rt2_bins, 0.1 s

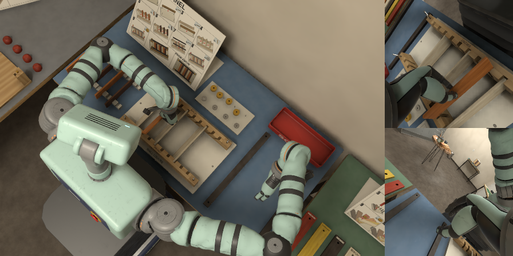R 363 -401 1047, 0 1 -100, -100 0 0, 35, tips 13 15 104, 18 63 105, 3 63 106. L 357 70 916, 0 54 -84, -3 84 54, 0, tips 13 -31 105, 13 -47 105, 6 -37 56. Base. Camera 6 -306 2305, 27 18 -95, 67 -74 5

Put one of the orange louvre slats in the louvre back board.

0 128 128 128 128 128 128 143 128 128 128 128 128 128 128 128 128 128 128 126 130 128 129 255 128 128 128 128 128 128 128 128 128 128 128 128
